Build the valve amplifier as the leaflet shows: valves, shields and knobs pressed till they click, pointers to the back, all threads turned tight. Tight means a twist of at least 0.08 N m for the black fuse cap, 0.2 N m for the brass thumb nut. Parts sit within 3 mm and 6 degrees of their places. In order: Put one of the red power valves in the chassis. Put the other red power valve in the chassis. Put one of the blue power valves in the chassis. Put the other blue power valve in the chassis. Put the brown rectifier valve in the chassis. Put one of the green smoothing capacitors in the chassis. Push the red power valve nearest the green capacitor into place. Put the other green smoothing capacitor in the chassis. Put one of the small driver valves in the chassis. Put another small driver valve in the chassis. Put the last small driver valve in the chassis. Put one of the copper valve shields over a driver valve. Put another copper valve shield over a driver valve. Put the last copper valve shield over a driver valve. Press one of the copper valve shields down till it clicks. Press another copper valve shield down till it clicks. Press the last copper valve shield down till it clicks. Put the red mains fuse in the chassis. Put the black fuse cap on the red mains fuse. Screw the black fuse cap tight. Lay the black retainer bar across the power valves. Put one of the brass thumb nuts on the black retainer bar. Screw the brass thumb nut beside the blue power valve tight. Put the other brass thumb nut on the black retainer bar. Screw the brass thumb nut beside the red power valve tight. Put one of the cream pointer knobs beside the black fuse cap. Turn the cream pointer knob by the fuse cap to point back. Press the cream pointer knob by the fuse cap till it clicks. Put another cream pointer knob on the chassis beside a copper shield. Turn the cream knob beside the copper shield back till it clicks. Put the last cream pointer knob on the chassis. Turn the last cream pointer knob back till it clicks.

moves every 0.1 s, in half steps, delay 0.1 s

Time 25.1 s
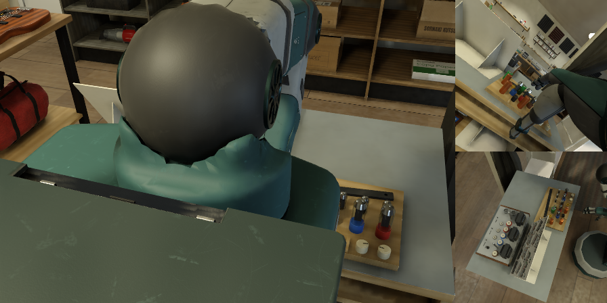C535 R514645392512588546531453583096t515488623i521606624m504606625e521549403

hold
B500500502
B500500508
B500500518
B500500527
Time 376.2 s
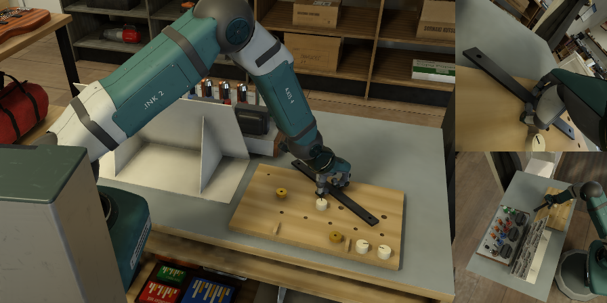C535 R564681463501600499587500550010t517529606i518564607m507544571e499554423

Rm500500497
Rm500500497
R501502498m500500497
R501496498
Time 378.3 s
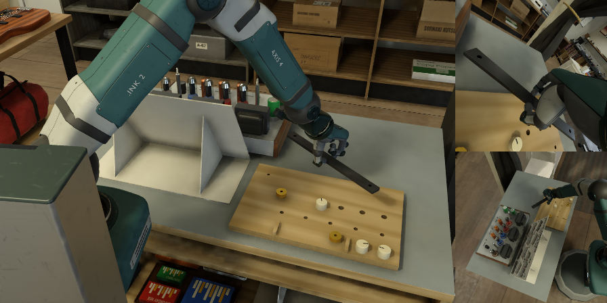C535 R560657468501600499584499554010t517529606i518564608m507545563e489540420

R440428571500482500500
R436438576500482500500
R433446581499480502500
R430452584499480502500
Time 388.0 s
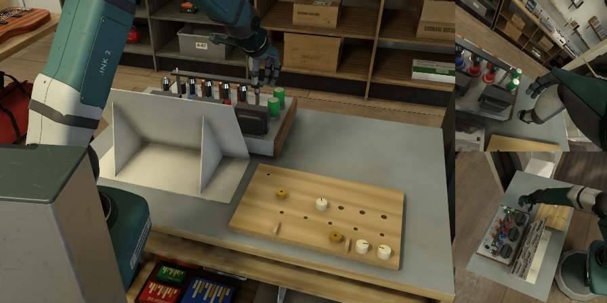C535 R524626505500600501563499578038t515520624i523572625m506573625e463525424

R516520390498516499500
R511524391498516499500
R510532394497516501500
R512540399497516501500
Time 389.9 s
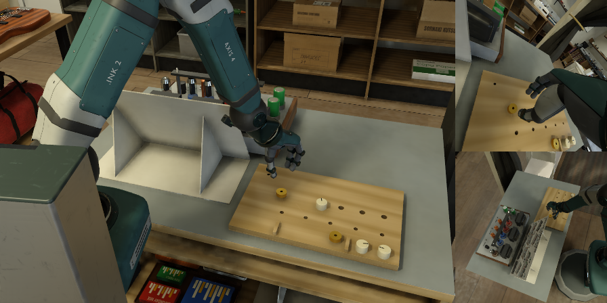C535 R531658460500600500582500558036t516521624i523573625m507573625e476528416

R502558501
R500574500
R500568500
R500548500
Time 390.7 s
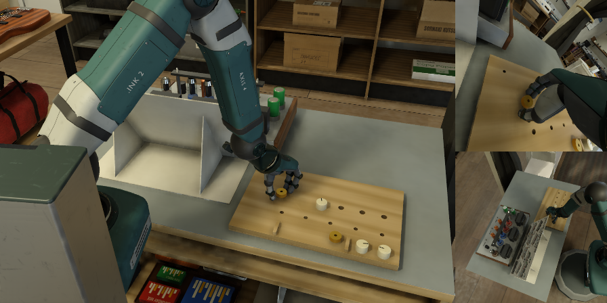C535 R531676460500600500582500558036t516521624i523573625m507573625e487540424

Rt500505500i500494500m500494500
Rt500504500i500496500m500496500
Rt500505499m499498499
Rt499503500i500496500m500496500
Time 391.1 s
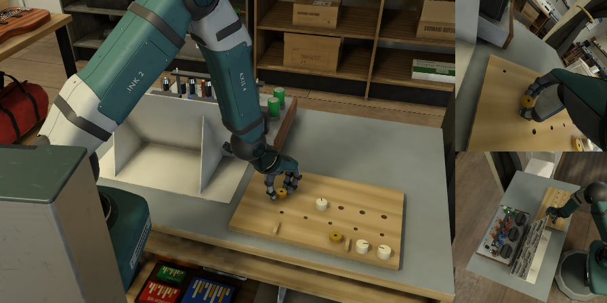C535 R531676460500600500582500558028t516525624i523569625m507569625e487540424

Rt499503500i500495500
Rt500503501i500495500
Rt500504500i500495500m500495500
Rt500502500i500499500m500499500
Rt501507498i500497499m499497499
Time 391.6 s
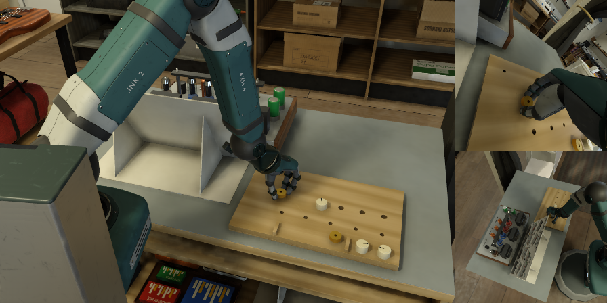C535 R531676460500600500582500558022t515528625i524564626m507565625e487540424

Rt501512496i499495498m499495498
Rt501513496i499494498
Rt501514496i499492498m500492497
hold
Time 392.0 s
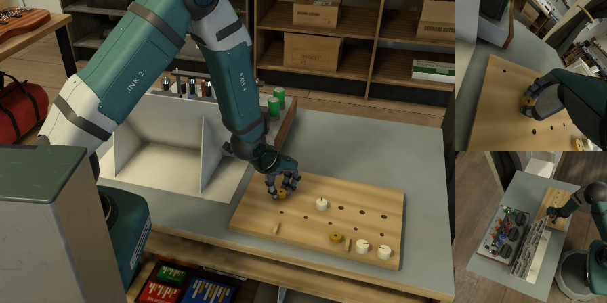C535 R531676460500600500582500558019t515530624i524564625m506564625e487540424

Ri499492498
Rt501514496
R500498500t501515496
R500484500
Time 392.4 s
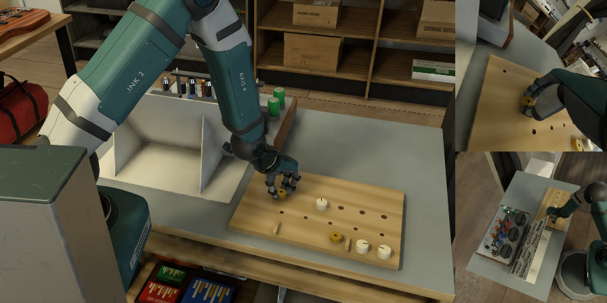C535 R531676460500600500582500558019t515530624i524563625m507564625e487540424

R500464500
R500434500
R499410502
R496394503500498500500
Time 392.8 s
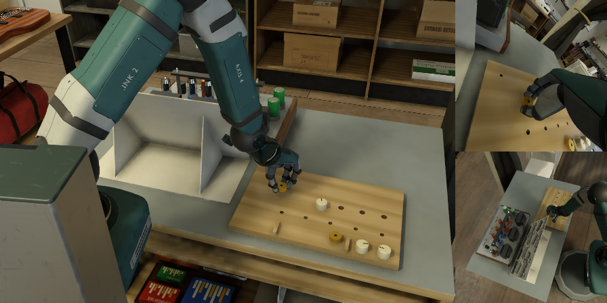C535 R531668460500600500582500558019t515530624i524563625m507564625e482534421

R496390503
R496390505499498502500
R495392511499498502500
R491394515500496500500
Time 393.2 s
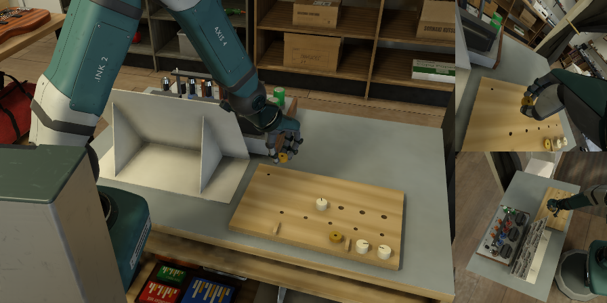C535 R531645461501600500581500559019t515530624i524563625m507564625e467522411

R485404522500494500500
R479432532499490502500
R471462544499488502500
R458486562500482500500
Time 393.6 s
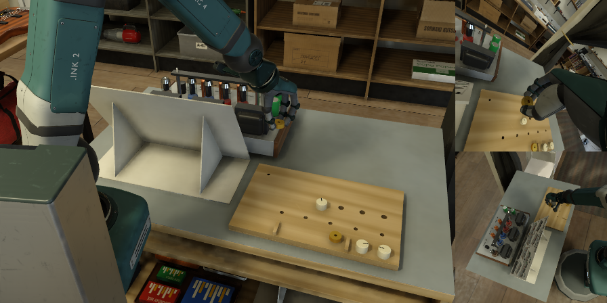C535 R528626465501600500578500562019t515530624i524563625m507564625e455515403

R445494580500478500500
R438498590500476500500
R435498593500476500500
R434498595502476501500
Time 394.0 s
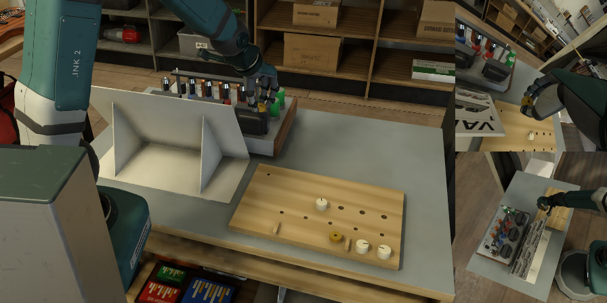C535 R518624480501600499568500573019t515530624i524563625m507564625e453516407

R431498596502476501500
R432500594502478501500
R431498596502478501500
R431498596500478500500
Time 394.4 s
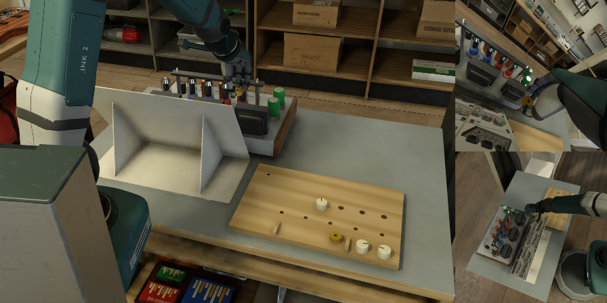C535 R504623499501600500554500584019t515530624i524563625m507564625e453518414

R432498594500480500500
R432498594502482501500
R430498593502482501500
R430498593502482501500
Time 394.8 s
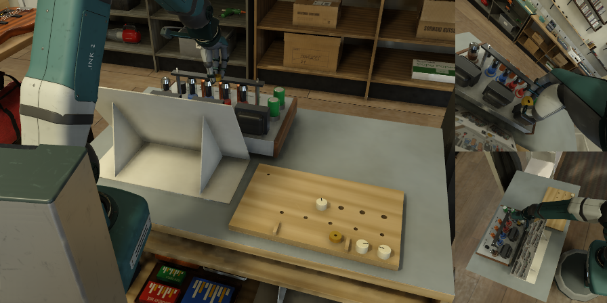C535 R491623519500600499541500591019t515530624i524563625m507564625e452522424

R432498594502482501500
R435498593502484501500
R435498593502484501500
R433498592502484501500
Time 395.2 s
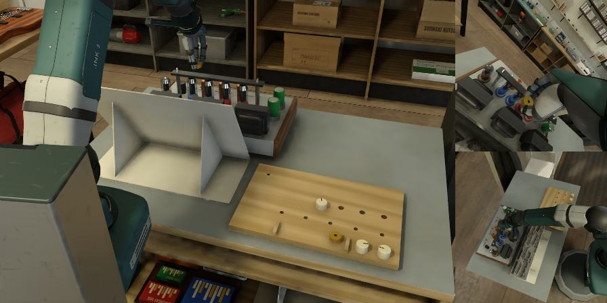C535 R477622538500600499529501596019t515530624i524563625m507564625e450528435

R434500589502486501500
R446516574502490501500
R459534554502492501500
R478544529
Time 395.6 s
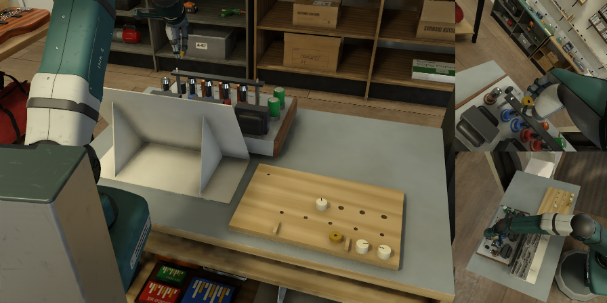C535 R465623557500600499519501598019t515530624i524563625m507564625e447537447

R490542511
R497528501
hold
R501502498
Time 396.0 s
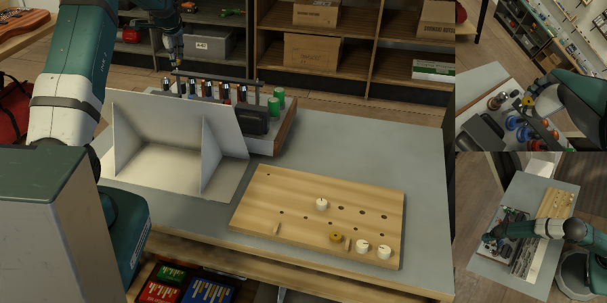C535 R462631561500600500518500598019t515530624i524563625m507564625e446542452

hold
R502500501
hold
R500500500
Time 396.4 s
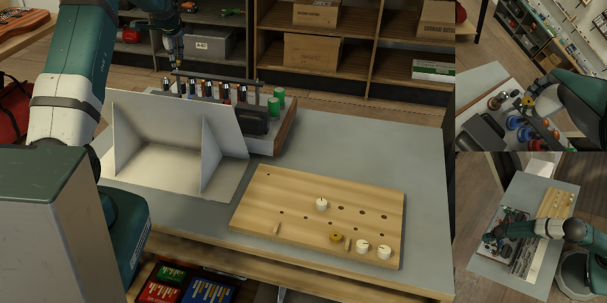C535 R462631560500600500518500598019t515530624i524563625m507564625e446543452

hold
R500500500t503515496i498492498
R502506501
R501514503
R501516503
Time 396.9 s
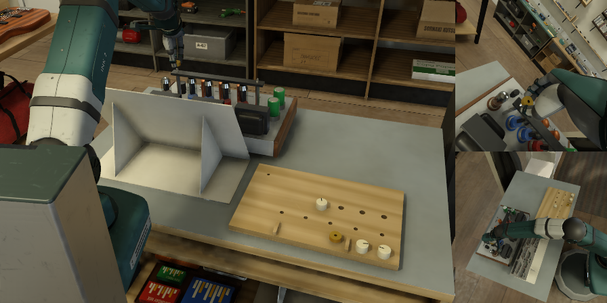C535 R462632561500600500518500598019t516530624i524563626m507564625e446543452

R499512502
R500508500
hold
R501502498
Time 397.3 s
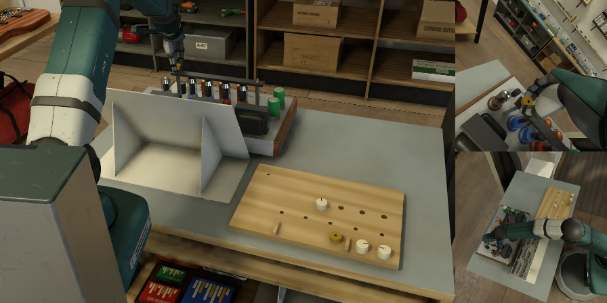C535 R462635561500600500518500598019t516530624i523563626m507564625e447544453

Rt501515496i499491497
hold
hold
R500504500
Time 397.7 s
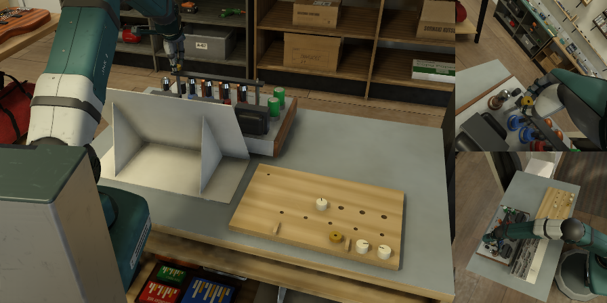C535 R462635561500600500518500598019t516530624i524563626m507564625e447544453

R500508500
hold
hold
Rt500508498i499496499m500496499
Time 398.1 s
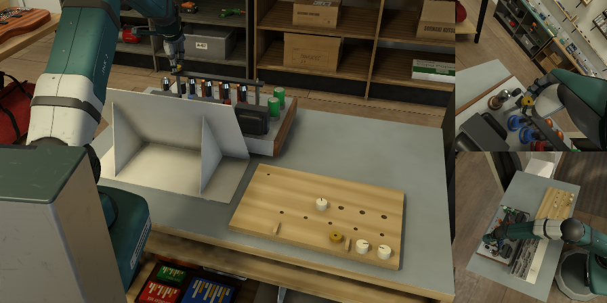C535 R462636561500600500518500598019t515529624i524563626m507564625e447544454

Rt500499500i500499500m500499500
Rt500498500i500502500m500502500
Rt500496500i500504500m500504500
Ri500504500m500504500
R500502500
Ri500502500
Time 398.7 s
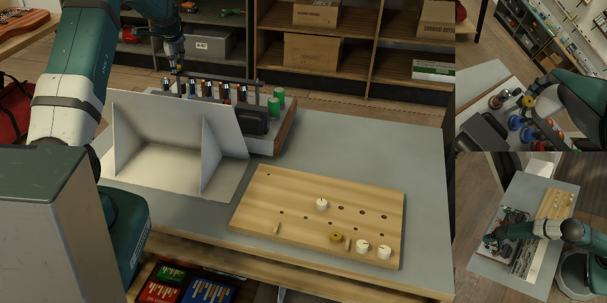C535 R462636561500600500518500598027t515525625i524567626m507568625e447545454

hold
hold
hold
R481496502500496500500
R466494502500494500500
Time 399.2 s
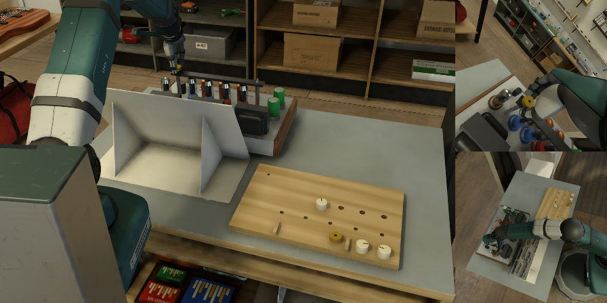C535 R462636561500600500517500598029t515525625i524568626m507568625e447545454

R464496488500494500500
R472500474500496500500
R491500476
R508500488500502500500
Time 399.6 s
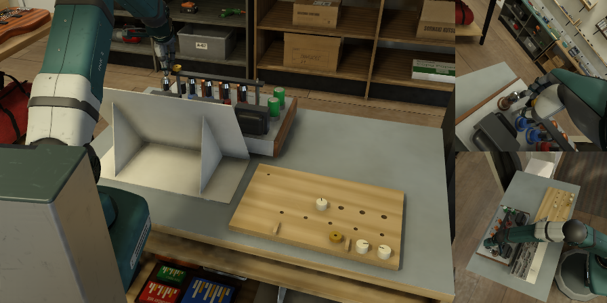C535 R455636558500600500514500599029t515525625i524568626m507569626e444542452

R521500503
R529500509500504500500m499497499
R535500505500506500500
R537500497499506502500m498494499
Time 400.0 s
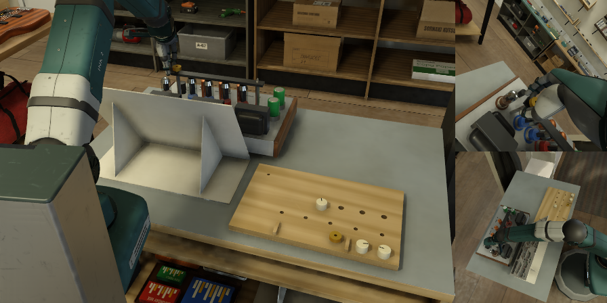C535 R458636559501600500515499599031t515525625i524568626m508573626e445542452

R532500493499506502500m498492498
R528502491m498491498
R528502482498504499500i499496499m499492497
R525502474500504500500m500495498
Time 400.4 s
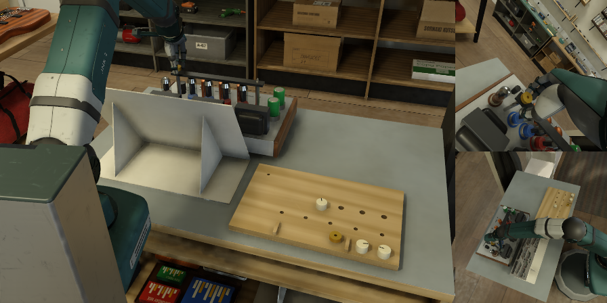C535 R463635559500600500518500598031t515525625i525573626m506569625e447543452

R521500474500504500500i498490498m501501500
R516500485i498487498m501503501
R507500528i499487498m501504502
R501502569i499491498m500502501
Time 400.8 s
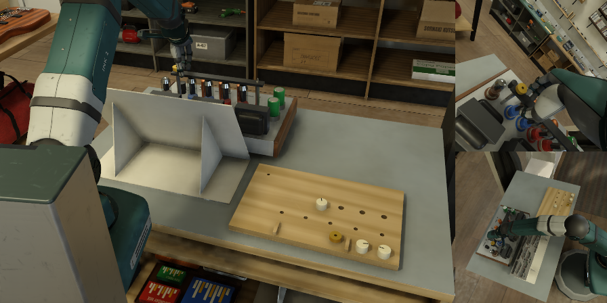C535 R468635555500600500521500598028t515525625i523568625m506567625e449541450

R494502559500498500500i500496499
R491502524500498500500i501503501
R484496492500496500500t501501500i501506502
R474498484500496500500
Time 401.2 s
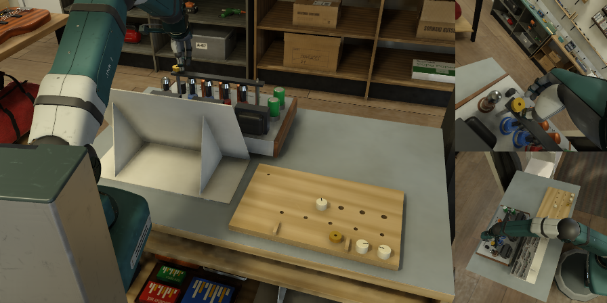C535 R467636564500600500519500598028t513524625i523564625m506568625e449548456

R466500493500496500500
R466500506500496500500t505502500i500501500
R476500522500496500500
R485500524t505506499
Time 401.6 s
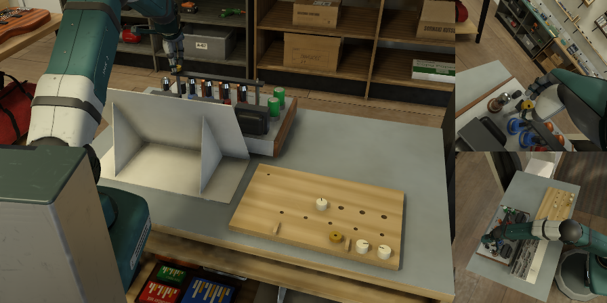C535 R461636564500600499516501599032t514521625i524568626m506568625e446547455

R474500486502496501500t503508499
R467500443t501509499
R482498443t499502500
R506498474t498499500
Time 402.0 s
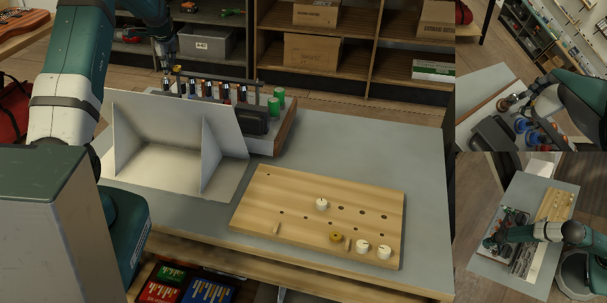C535 R455636558500600501514499599026t518528624i524568626m506569626e444543453

R522502504497502501500t498497500
R532502513497504501500
R537502506500506500500t499499500
R537502497500506500500m498495499
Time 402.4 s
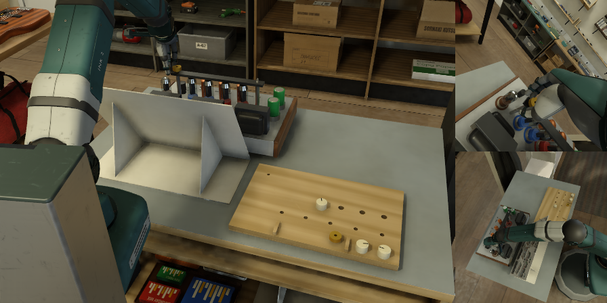C535 R458635559501600500515500599030t516525624i524568626m508573626e445542452

R530502492499506502500
R527502490m499492498
R528502482500504500500i499496499m500493498
R527502475500504500500i499494499m500495498
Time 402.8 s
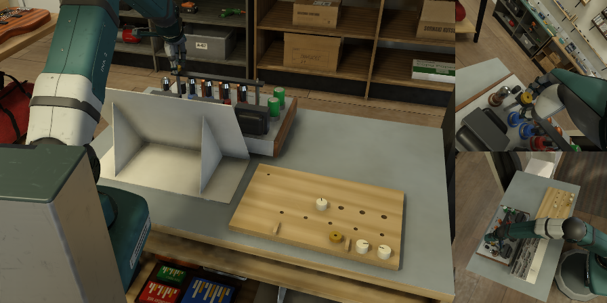C535 R464636558500600500519500598031t515525624i525574626m506568625e447543452

R521500474i498490498m501500500
R514500484497502501500i498487498m501503501
R507500528i499487498
R501502569500498500500i499491498
